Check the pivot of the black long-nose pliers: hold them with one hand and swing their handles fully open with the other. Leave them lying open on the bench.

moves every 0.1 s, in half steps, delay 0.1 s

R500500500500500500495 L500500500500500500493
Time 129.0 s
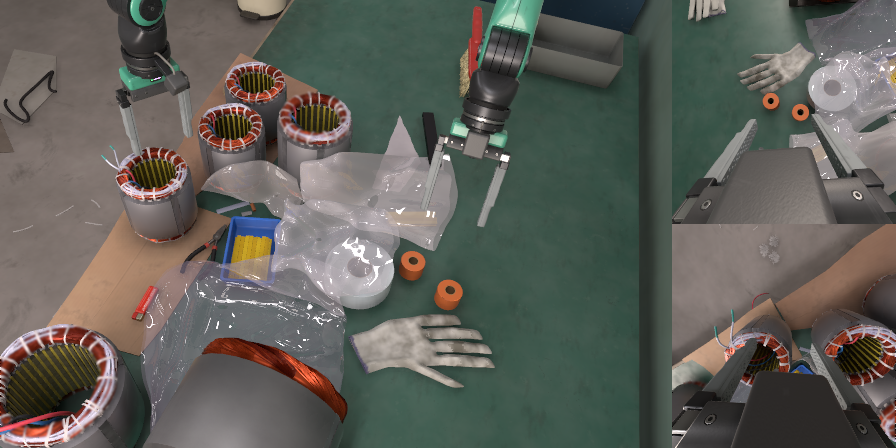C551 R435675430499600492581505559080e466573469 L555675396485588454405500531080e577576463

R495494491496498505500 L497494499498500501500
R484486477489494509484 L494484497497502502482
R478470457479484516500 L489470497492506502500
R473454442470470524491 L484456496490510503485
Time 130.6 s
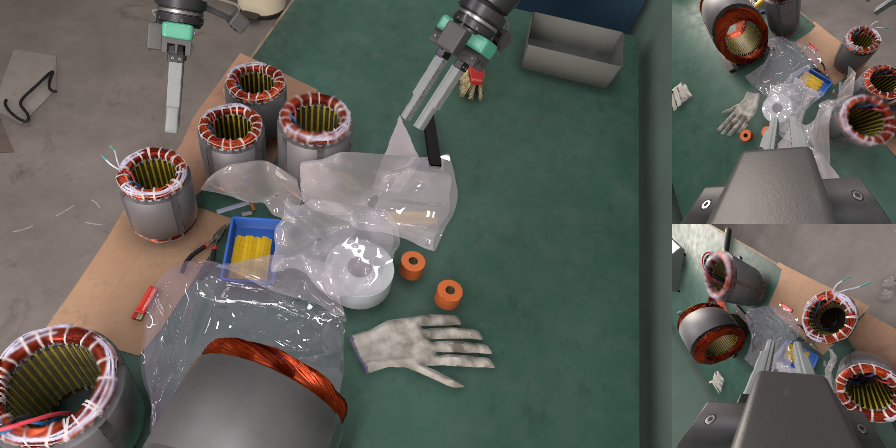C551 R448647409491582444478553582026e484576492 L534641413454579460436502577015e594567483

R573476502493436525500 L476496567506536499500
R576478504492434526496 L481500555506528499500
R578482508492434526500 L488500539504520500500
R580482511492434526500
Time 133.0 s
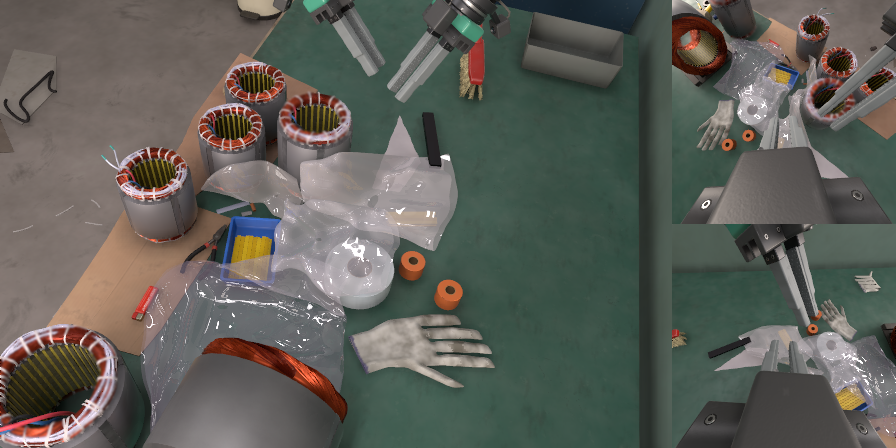C551 R523640440561572466452500412014e472570515 L529640426447581474456500590015e601566482

hold
hold
B501497504
B502492512
B503486520
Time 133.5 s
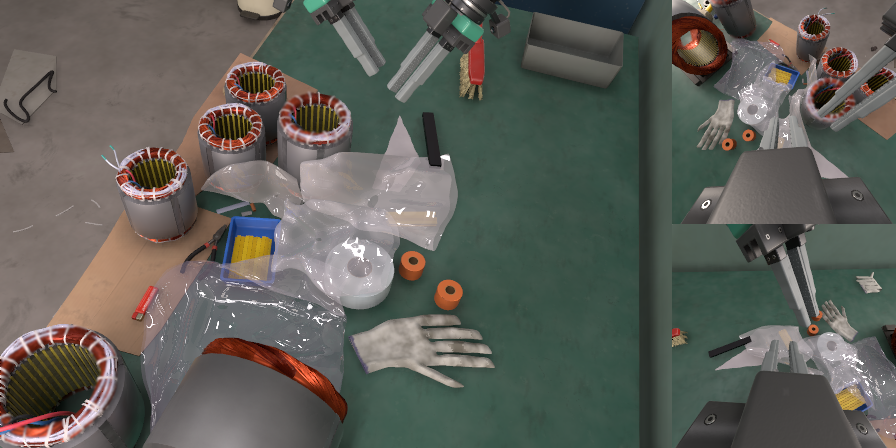C551 R522640440561572467453500412014e470570514 L529640426447581474455500589015e599566483

B504480527
B506475535
B508470542
B509466549
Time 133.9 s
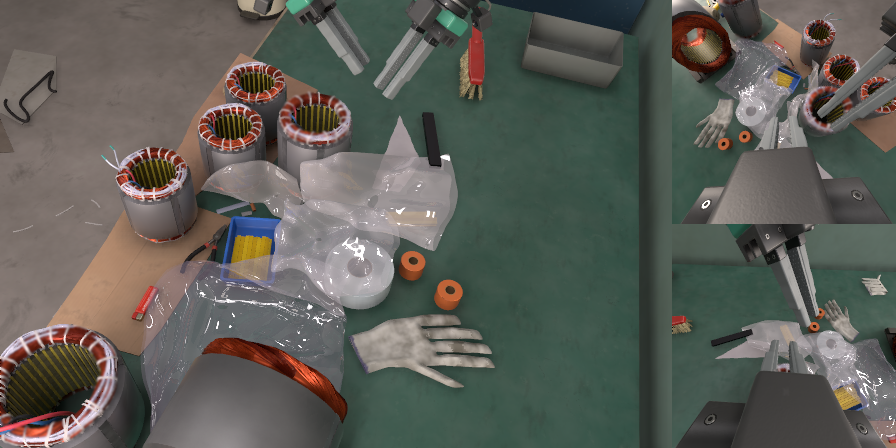C551 R515640441564572474462500407014e456570509 L522640427450581469446500584015e587566491

B510461555
B512457561
B513454566
B514451570
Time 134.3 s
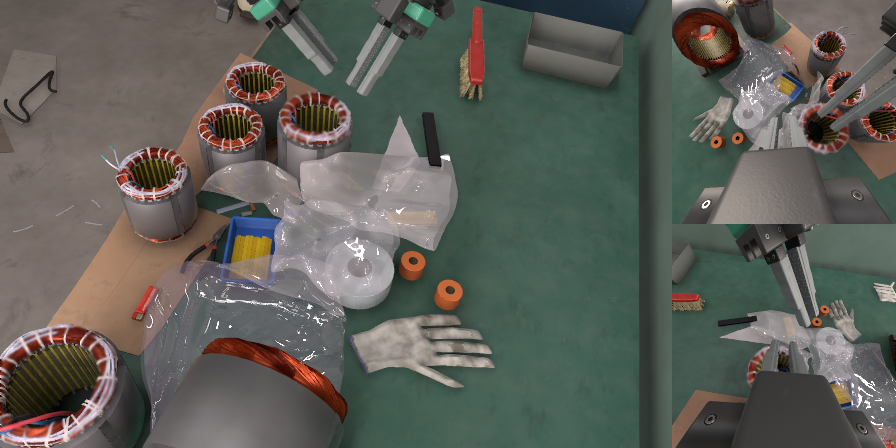C551 R503640440567572484477500403014e438570500 L513640428455581461434500575015e570566499

B515448574
B516445578
B517444581
B517442583
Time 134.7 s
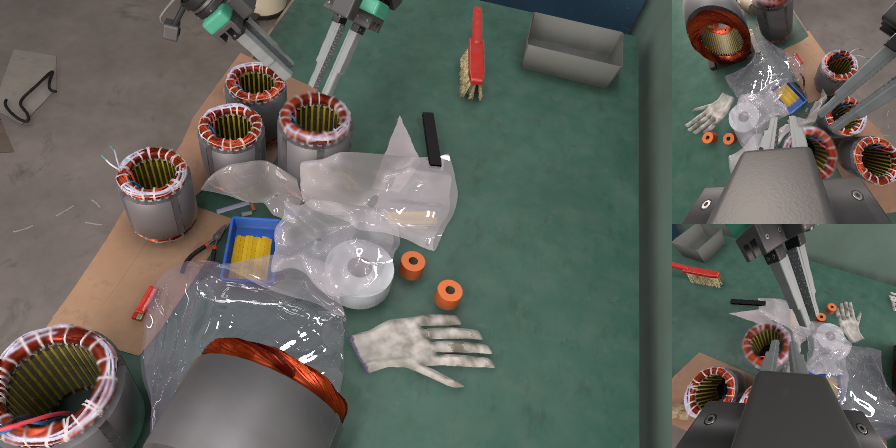C551 R484640434569572501502500400014e403570473 L497640425467581451417500556015e531566509

B518442584
B518441584
B518441584
B517442583
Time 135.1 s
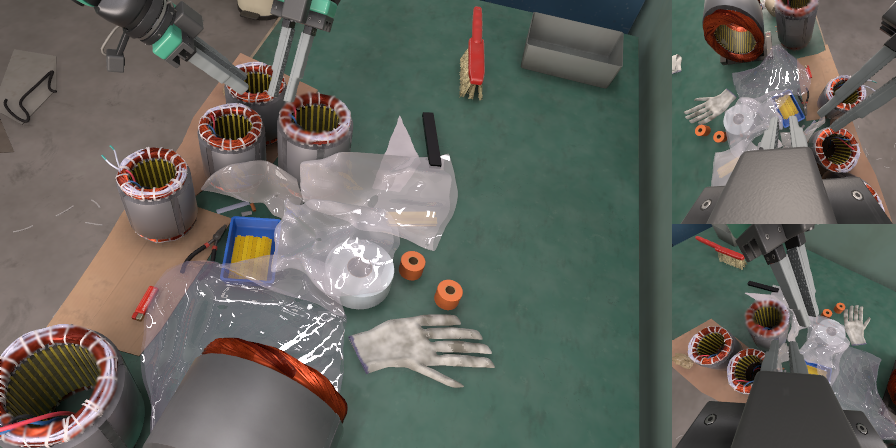C551 R470640426567572517524500403014e385570450 L484640419478581445407500536015e504566509

B516444582
B516445579
L500500500 B516447576
B515450572
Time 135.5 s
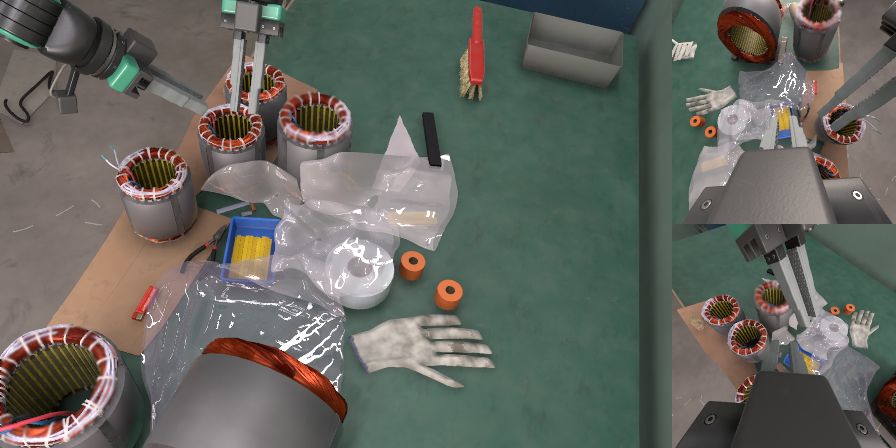C551 R455640411560572534549500413014e366570407 L471640409494581441400500510015e461566499

B513453567
B512456562
B511460557
B509465551
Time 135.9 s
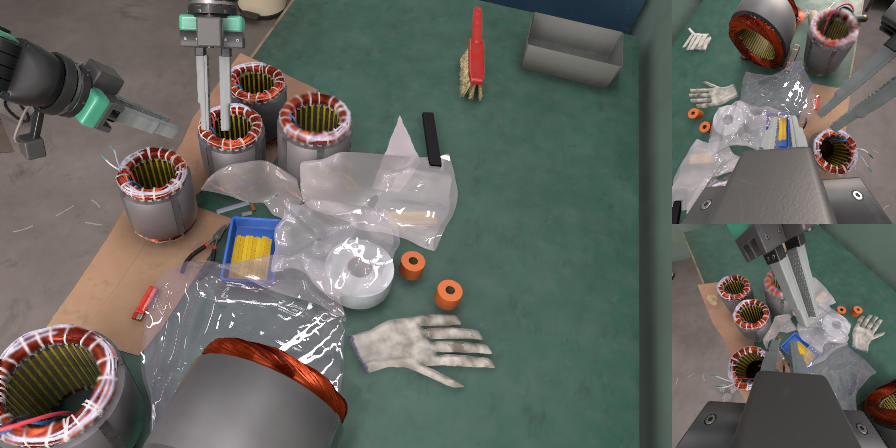C551 R448640399553572545565500424014e361570378 L464640399505581441400500491015e437566486

B508469544
B506474537
B505479530
B504485522
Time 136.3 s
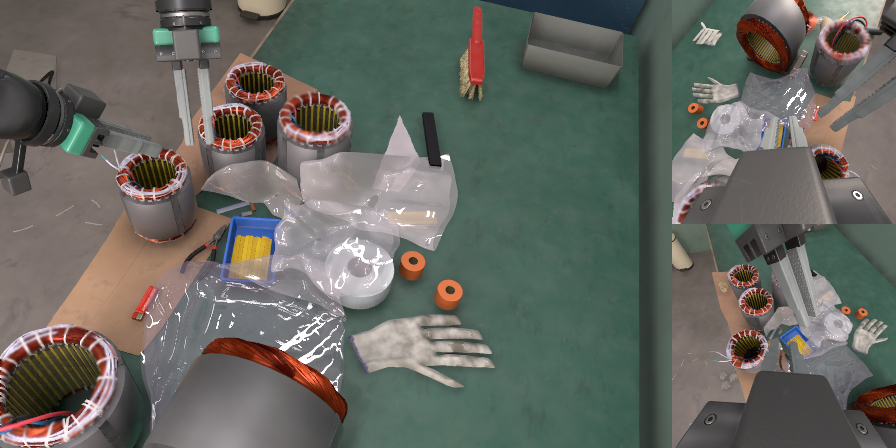C551 R445640392548572550573500431014e360570363 L460640394511581442402500480015e426566479

B503490514
B501495506
hold
hold
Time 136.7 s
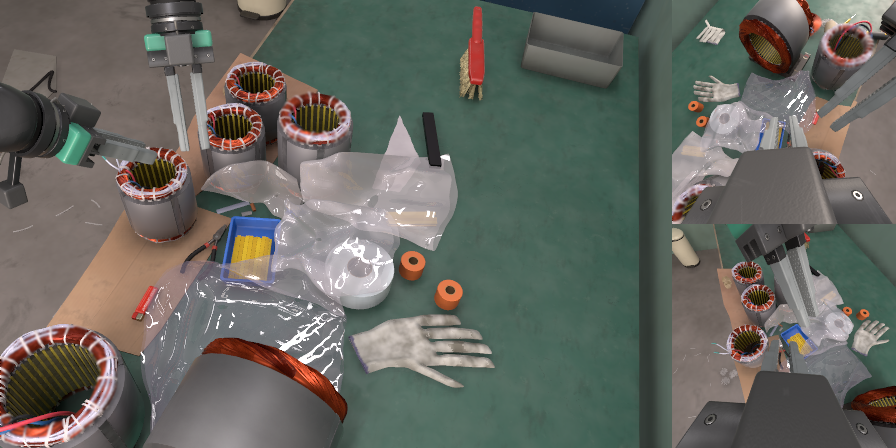C551 R444640389546572552575500434014e360570356 L459640392513581443403500477015e421566474

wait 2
R500502500 L500502500
R500510500e500510500 L500510500e500510500
R500526500e500526500 L500526500e500526500
R500542500e500542500 L500542500e500542500
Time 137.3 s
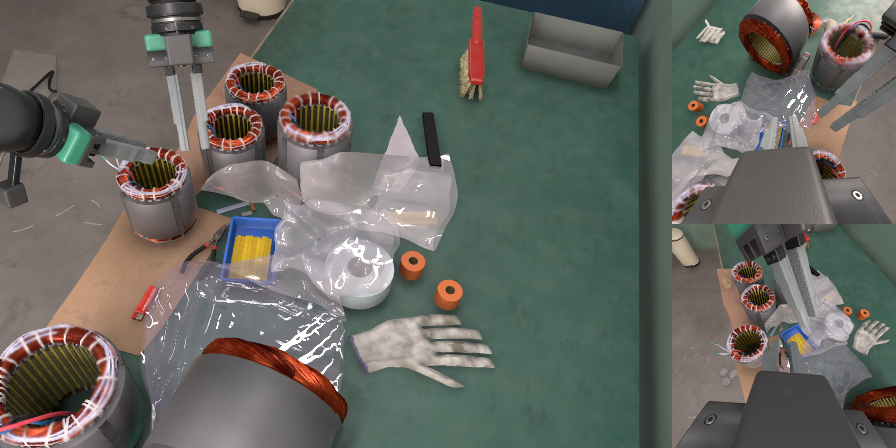C551 R444641389546572552575500434014e361571356 L459641392513581443403500477015e421567474

R500556500e503552501 L500556500e502552499
R500564500e504554500 L500564500e502556496
R500560500e503554501 L500560500e501554497
R500554500e500552500 L500554500e500552500
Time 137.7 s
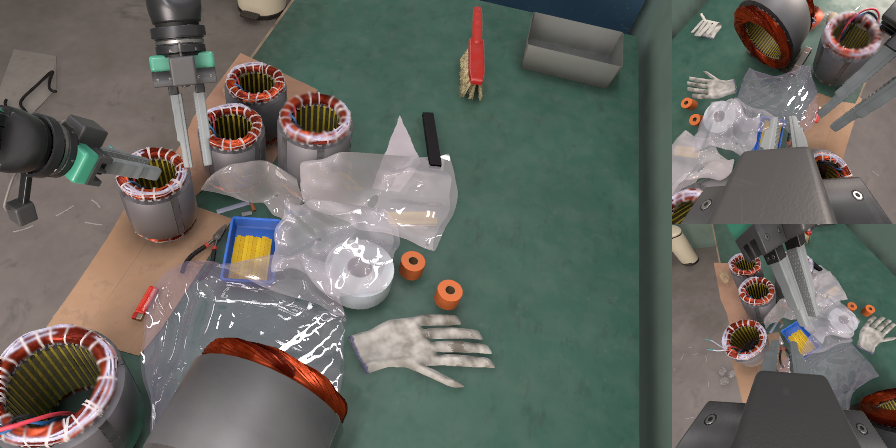C551 R444651389546572552575500434014e361581356 L459651392513581443403500477015e421576474

R500550500e500552500 L500548500e500552500
R500552500e500552500 L500550500e500552500
R500552500e500552500 L500552500e500552500
R500550500e500552500 L500552500e500552500
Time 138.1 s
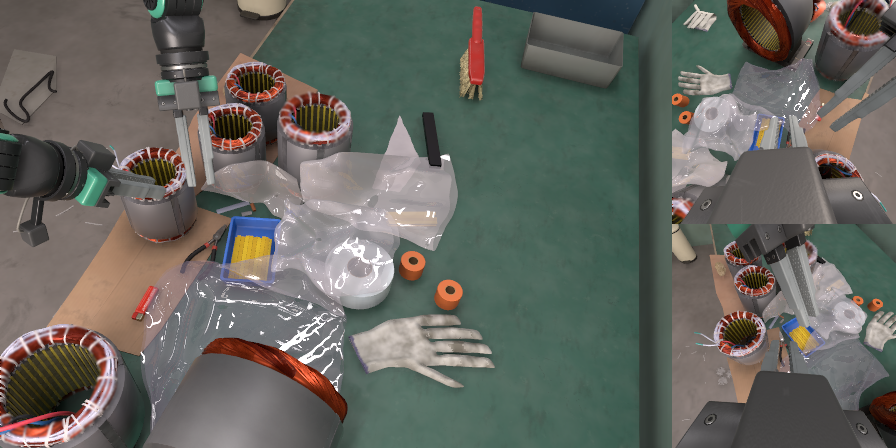C551 R444660389546572552575500434014e361590356 L459660392513581443403500477015e421585474

R500550500e500552500 L500552500e500552500
R500550500e498552501 L500550500e500552500
R500542500e496550500 L500542500e498550504
R500526500e496538500 L500526500e498538504
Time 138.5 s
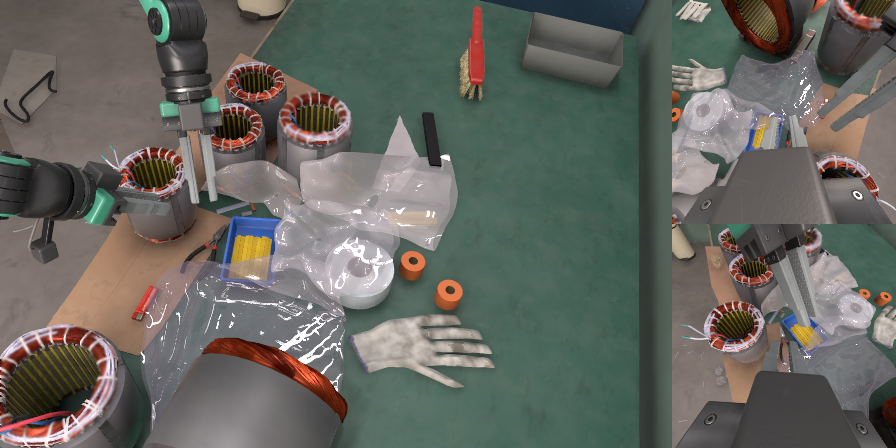C551 R444668389546572552575500434014e361596356 L459668392513581443403500477015e421592474

hold
hold
hold
R500502500
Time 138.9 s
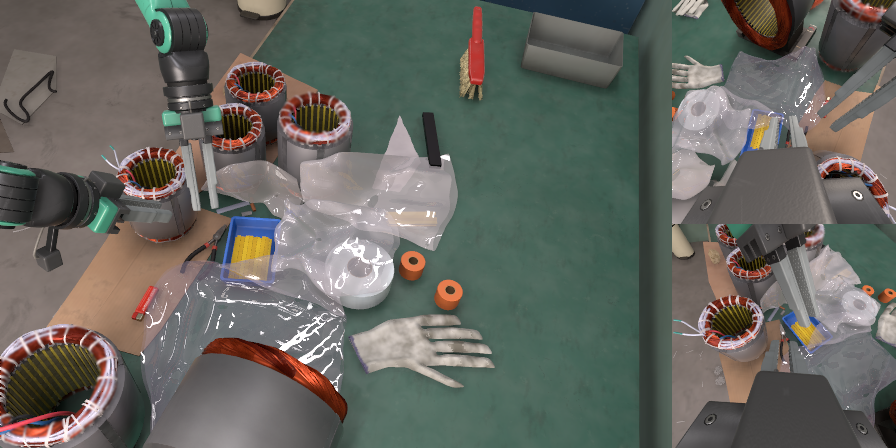C551 R444671389546572552575500434014e360601356 L459671392513581443403500477015e421597474

hold
hold
R503512501500496500500 L499514503504504500500
R505526504498492501500 L499528503508508502500
R508550507497486502500 L499550505515514503500
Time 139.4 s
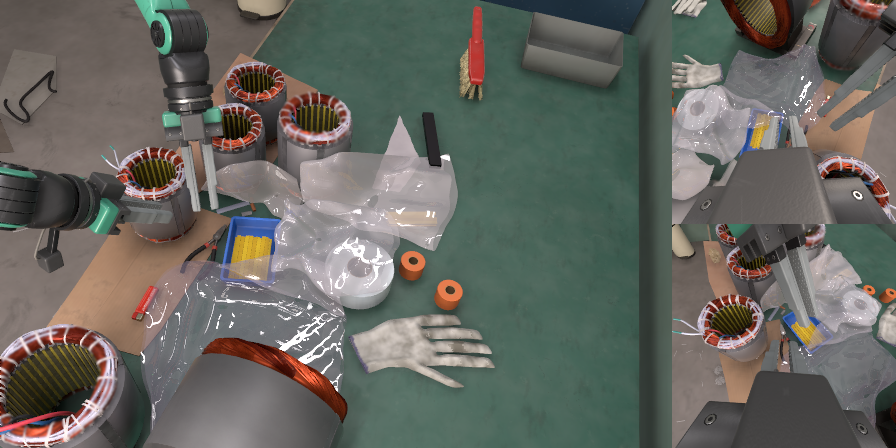C551 R444673389545572553576500435014e362602356 L459673392512582444402500479015e421598473

R510568510495480503500 L497566506522518506500
R510580510495474503500 L496580509525522507500
R510584510495472503500 L497586511527522507500
R507584508496470505500 L495590512526522506500
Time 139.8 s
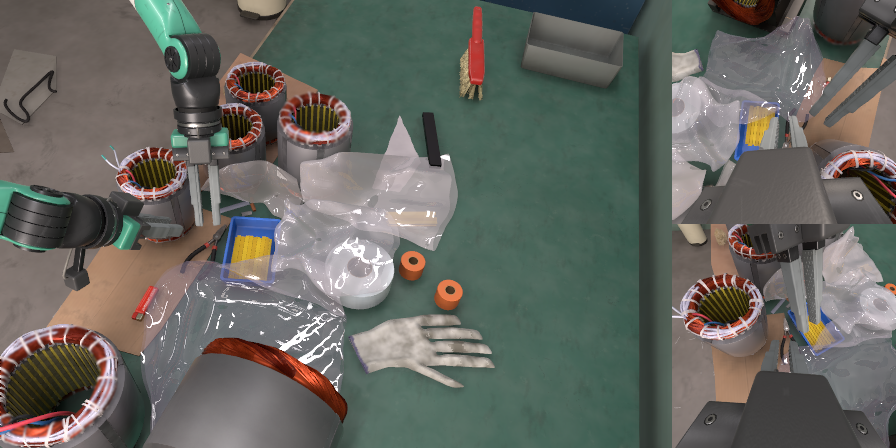C551 R446684391538574556583499445014e370605356 L459684393504588453401499489015e423601467

R504582507496470505500 L497588511526522506500
R502568503496476505500 L498574508521518504500
R501550502497482502500 L498552504515514503500
R498528501 L498530504508508502500
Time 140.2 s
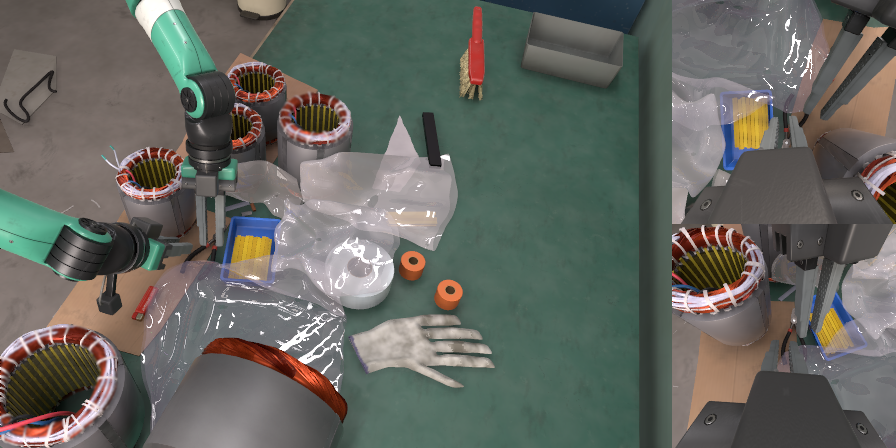C551 R447698392526576559592500460014e388608356 L458700395496594467400496501015e432606456

hold
hold
hold
hold
R501504502500498500500 L500510500506500499500
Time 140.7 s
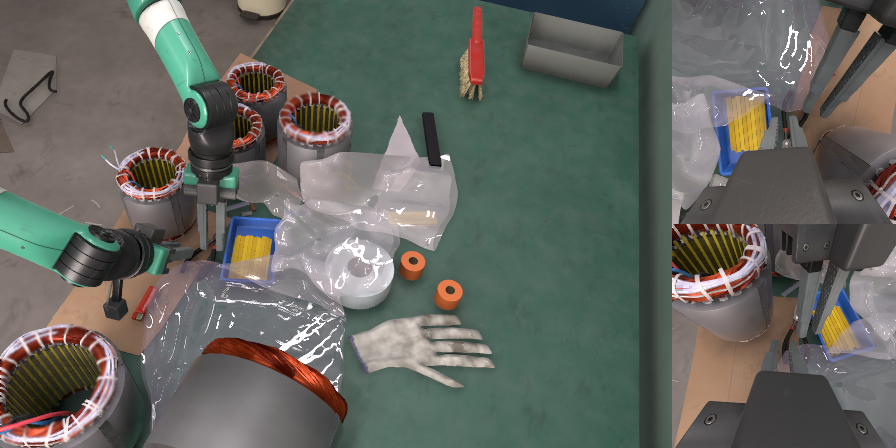C551 R447700392525576560592500462014e390608356 L458701395495595468400496503015e433606454

R505508504500496500500 L497520499512500500500
R508514507500492500500 L499528498513500499500
R512518509500490500500 L499530498512500500500
R510522510500490500500 L498528501
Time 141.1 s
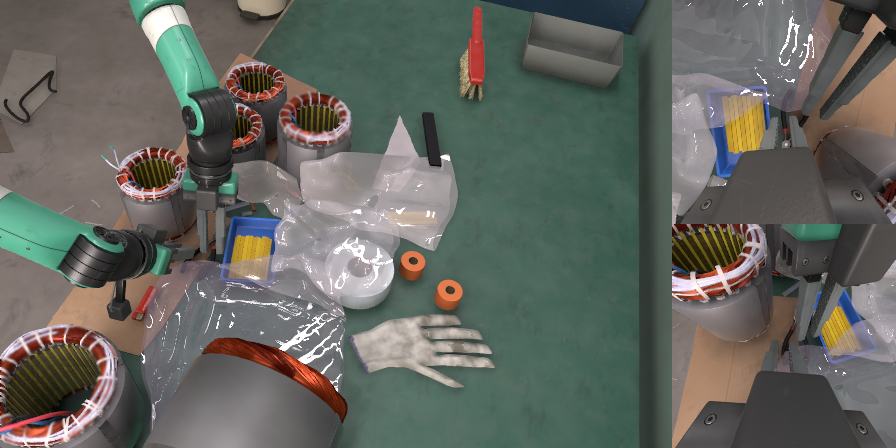C551 R448701393523576560593500464014e395608356 L458705395495596474400496503015e437607451

R508522507 L500522500503500501485
R505520504500496500500
R503518501
R500516500 L500500500
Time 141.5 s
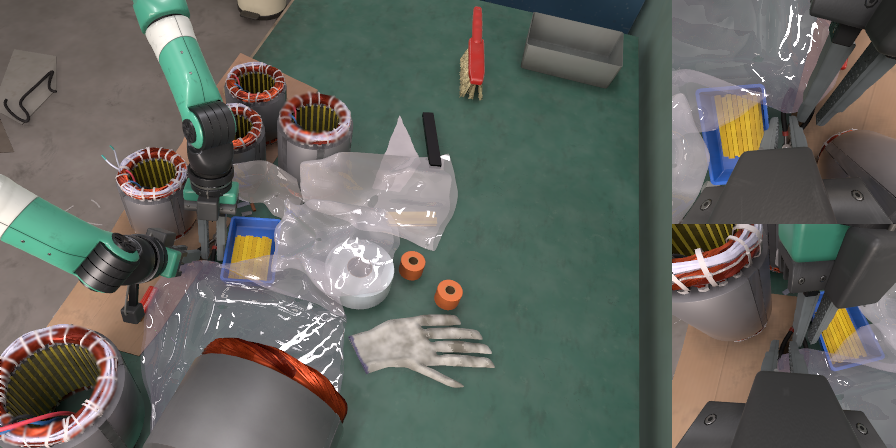C551 R449705394521576561595500468014e404607356 L458708395495597476400495502007e438607449

R502512499498500501500
hold
R500504500
hold
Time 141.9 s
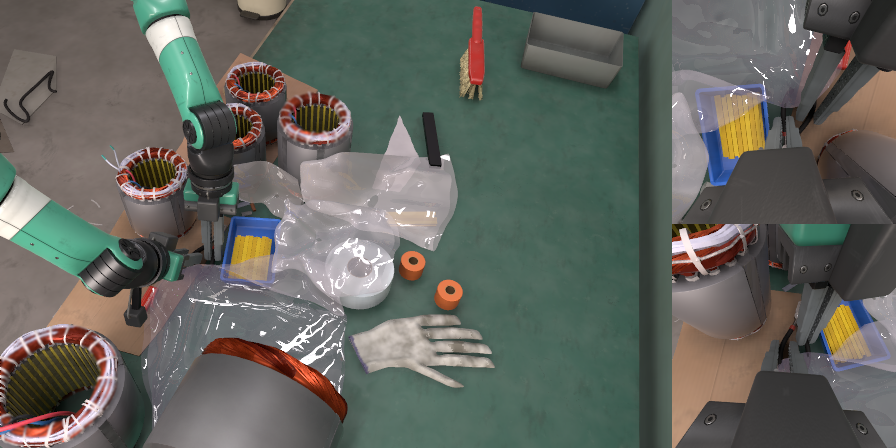C551 R449707394520577561595500468014e407606356 L458708395495597476400495503005e438607449

R500500500500500500486
R500500500
hold
hold
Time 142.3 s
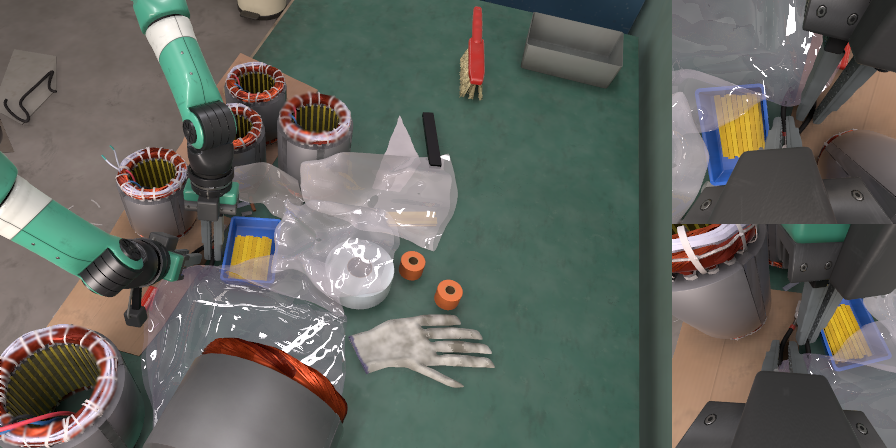C551 R449707394520577561595500468007e407606356 L458708395495597476400496502005e438607449

hold
hold
R500500500500502500500
R498500501500504500500 L499500498500498500500
R496502500500510500500 L499500498500496500500
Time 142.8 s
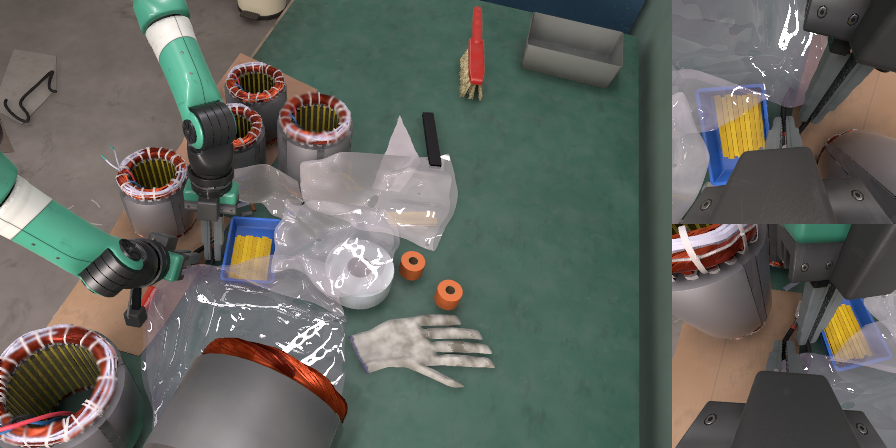C551 R449707394520577561595500468006e407606356 L458708395495597476400496503005e438607449

R494500501500514500500 L498500497500494500500
R489500502500520500500 L497500495500492500500
R488500503500524500500 L497500495500490500500
R488500503500526500500 L499500494498490501500
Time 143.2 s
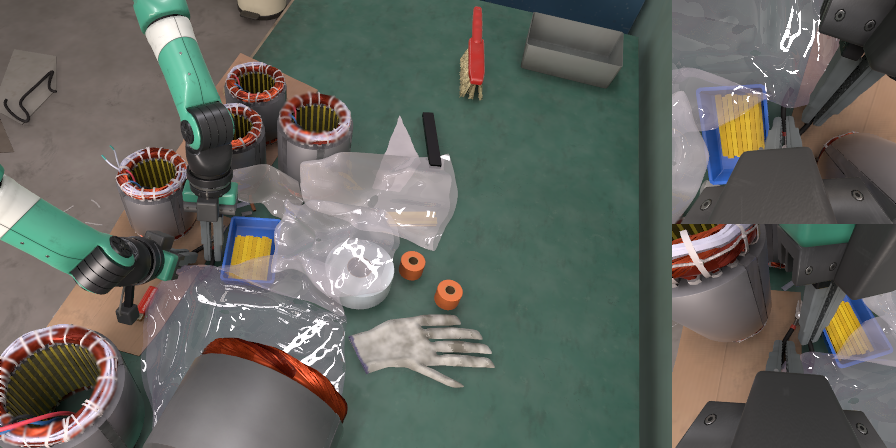C551 R448707395525577559592500461006e402607356 L458708395496597476400496500005e438607449

R489500504500526500500 L499500494498488501500
R489500504500526500500 L498500492499488503500
R488500503500526500500 L496500493501490502500
R490500503500524500500 L496500493498490501500
